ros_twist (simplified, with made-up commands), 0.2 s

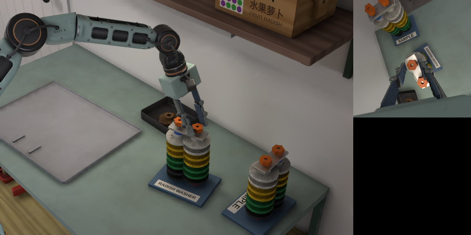R 689 -162 241, 18 -27 -95, -98 4 -20, 41. Base. Camera -165 -939 1116, 57 57 -59, 71 -70 0

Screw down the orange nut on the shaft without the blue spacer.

twist: {linear: {x: 0.004, y: 0.000, z: 0.001}, angular: {x: 0.00, y: 0.00, z: 0.00}}
gripper: {position: 0.049}
cmd_vel: {linear: {x: 0.000, y: 0.000}, angular: {z: 0.00}}
